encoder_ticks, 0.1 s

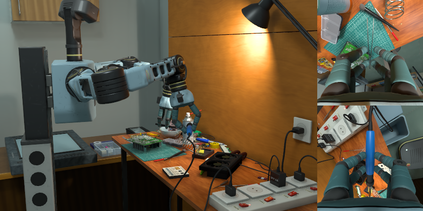R joints 122 82 -111 126 84 -94 -119, 417 -354 225, 21 -17 -96, -92 31 -25, 13, tips 19 -14 131, 19 15 130, -19 15 130, -19 -16 130. L joints 96 25 -99 92 -79 91 -49, 443 77 144, -16 8 -98, -42 -91 -1, 11, tips 19 15 132, 19 -12 132, -19 -8 131, -19 8 131. Torso joints 638. Base. Camera 17 -1501 517, 24 95 -17, 97 -25 -1
3441,2978,780,3478,3009,981,698,13,19,-14,131,19,15,130,-19,15,130,-19,-16,130,3135,2330,919,3096,1152,3082,1493,11,19,15,132,19,-12,132,-19,-8,131,-19,8,131,638,0,0,2048

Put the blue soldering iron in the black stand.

3440,2978,780,3479,3007,981,698,0,19,11,118,18,-24,102,-20,-24,104,-20,23,104,3110,2386,896,3172,1109,2992,1756,11,19,15,132,19,-12,132,-19,0,128,-19,0,128,638,0,0,2048
